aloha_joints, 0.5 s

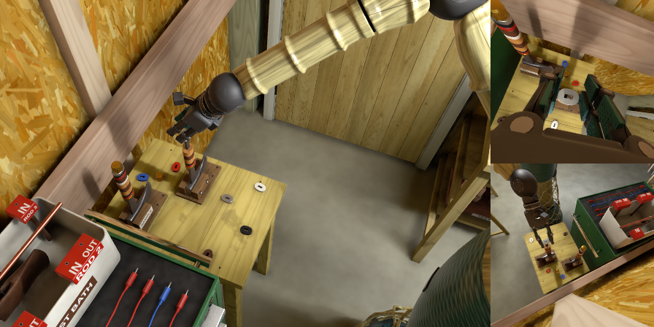R joints 134 8 38 94 105 29 58, 888 65 301, 56 19 -80, 32 -95 0, 34. Torso joints 559. Camera 285 525 1215, 36 -43 -82, -76 -65 0
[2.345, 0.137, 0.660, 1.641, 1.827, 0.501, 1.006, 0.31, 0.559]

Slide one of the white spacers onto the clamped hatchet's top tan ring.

[2.327, 0.097, 0.604, 1.655, 1.769, 0.431, 1.090, 0.27, 0.559]
